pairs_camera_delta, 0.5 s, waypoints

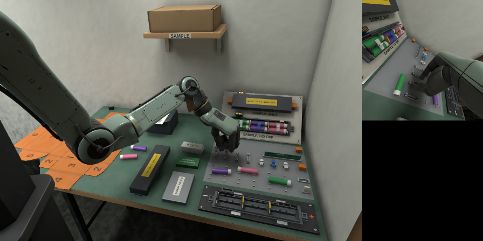R 164 98 848, 12 87 48, 90 11 -42, 4, tips 19 39 149, 21 73 150, 8 52 90, -13 49 79. Base. Camera 578, -6 -86 -51

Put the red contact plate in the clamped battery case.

position x=+1 y=+13 z=+14 thumb thumb_x=+0 thumb_y=+0 thumb_z=+0 index index_x=+0 index_y=+1 index_z=+0 middle middle_x=+0 middle_y=+0 middle_z=+0 ring ring_x=+0 ring_y=+0 ring_z=+0
